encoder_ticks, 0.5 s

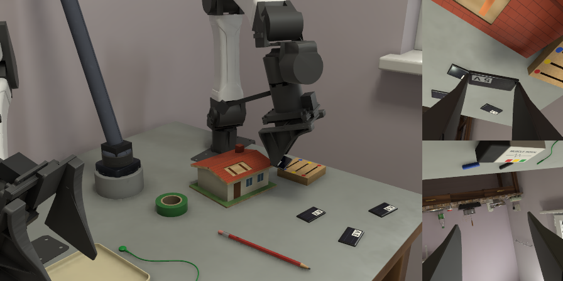R joints -36 -50 151 32 45 -33, 282 -333 119, 84 27 -47, -31 95 0, 75. L joints 33 -4 115 59 101 40, 284 162 91, 26 7 -96, -15 99 3, 52. Camera 670 -586 448, -55 75 -37, 81 59 -1
1637,1475,3763,2413,2555,1671,75,2421,1999,3352,2721,3200,2507,52

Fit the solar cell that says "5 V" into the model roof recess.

1637,1475,3763,2413,2555,1671,75,2552,1966,3355,2778,3113,2430,48
